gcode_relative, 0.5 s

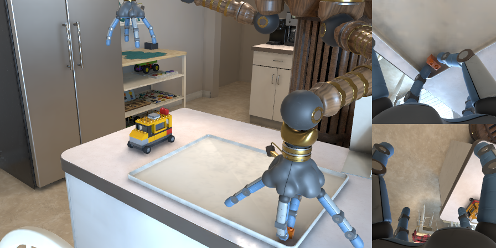R 751 -349 1233, 0 0 -100, 0 100 0, 195, tips 0 -110 179, 109 0 179, 0 109 179, -109 0 179. L 664 773 942, -1 0 -100, -79 -61 1, 26, tips 0 23 179, 146 0 158, 0 -23 179, -146 0 158. Base. Camera 1128 1309 1439, -35 -87 -35, -93 37 1

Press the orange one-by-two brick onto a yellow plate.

T2 G91 G1 X-0.1 Y-0.2 Z-0.1 A0.0 B0.0 C0.0 S0.0
T2 M100 (thumb) 0.0 -10.0 0.1
T2 M100 (middle) 0.0 8.2 0.2
